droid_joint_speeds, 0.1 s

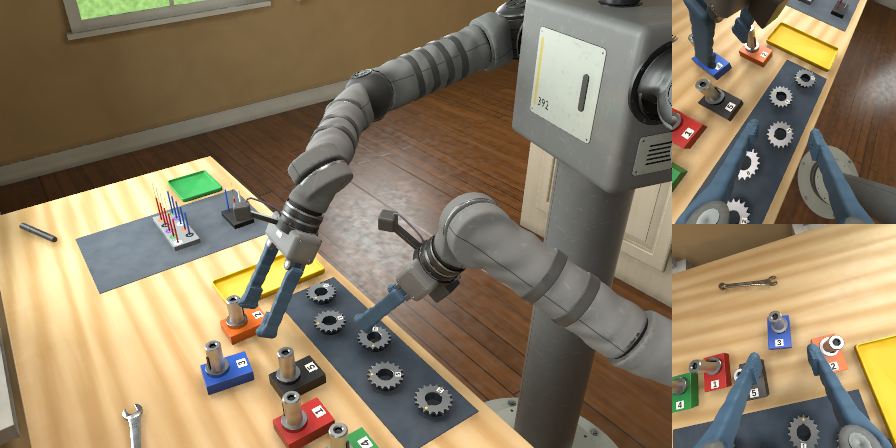R joints 76 0 -83 64 -155 83 34, 698 111 95, 51 13 -85, 19 -98 -4, 72. L joints 24 41 -24 122 -149 98 -39, 504 159 93, 35 -50 -80, -81 -58 1, 77. Camera 747 844 697, -21 -83 -52, -96 28 -5

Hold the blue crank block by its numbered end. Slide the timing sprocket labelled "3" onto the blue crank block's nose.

[0.07, -0.36, -0.31, -0.74, 0.44, -0.35, -0.02, 0.42, 0.01, -0.06, -0.11, -0.08, -0.08, -0.07, 0.02, 0.38]
